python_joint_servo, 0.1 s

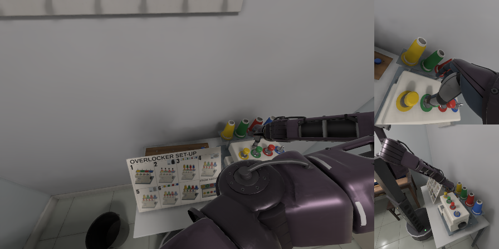R joints 56 136 -104 131 28 -36 98, 137 -521 285, 0 0 -100, 51 -86 0, 34, tips 12 7 104, 13 71 105, 6 37 62, -8 34 54, -18 33 48. Torso joints 768. Base. Head -45 46. Camera 105 -60 751, 49 -49 -72, -71 -71 0
arm.servo_j([0.978, 2.379, -1.812, 2.290, 0.486, -0.621, 1.706])
arm.gripper.move(0.034)
arm.move_thumb(0.012, 0.007, 0.104)
arm.move_index(0.013, 0.071, 0.105)
arm.move_middle(0.006, 0.037, 0.062)
arm.move_ring(-0.008, 0.034, 0.054)
arm.move_little(-0.018, 0.033, 0.048)
torso.move(0.768)
base.move(0.000, 0.000, 0.000)
head.move(-0.785, 0.804)

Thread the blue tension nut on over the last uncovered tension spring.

arm.servo_j([0.919, 2.261, -1.645, 2.344, 0.567, -0.736, 1.696])
arm.move_thumb(0.012, 0.006, 0.104)
arm.move_index(0.014, 0.071, 0.105)
arm.move_little(-0.018, 0.033, 0.049)
head.move(-0.782, 0.804)
